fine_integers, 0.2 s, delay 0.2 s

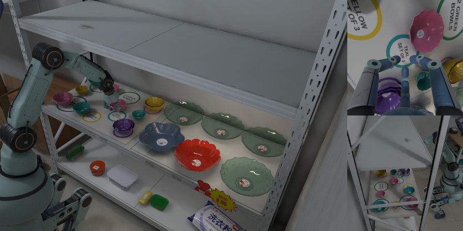R 552 -41 78, 31 11 -94, 74 -65 17, 24, tips 0 -20 147, 17 10 147, -17 10 146. Base. Camera -516 -1087 1070, 70 42 -58, 53 -85 4
55152,-4135,7837,27766,13029,5200,2390,0,-2003,14679,1729,1011,14711,-1708,1001,14644,0,0,0

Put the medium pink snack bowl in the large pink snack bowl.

57358,-1282,7395,27667,12969,5869,2384,0,-2011,14678,1732,1023,14707,-1715,1023,14618,-12,8,1
